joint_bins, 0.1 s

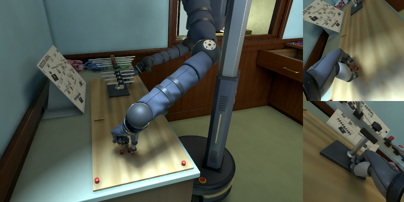R joints 16 -3 -55 67 -12 -23 28, 474 166 791, 26 25 -93, 71 60 36, 0, tips 34 67 99, 20 42 63, 5 40 64, -10 37 58, -22 37 54. L joints -35 43 45 53 98 -74 -105, 149 654 808, 0 0 -100, -87 50 0, 14, tips 15 -27 125, 15 -67 125, 6 -44 74, -10 -40 66, -22 -39 60. Torso joints 826. Base. Camera -166 1140 1298, 37 -80 -46, -91 -42 -1

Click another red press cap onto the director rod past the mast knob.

128 128 128 128 128 128 128 0 128 128 128 128 128 128 128 128 128 128 128 128 128 128 128 128 128 128 128 128 128 128 16 128 128 128 128 128 128 128 128 128 128 128 128 128 128 128 128 128 128 128
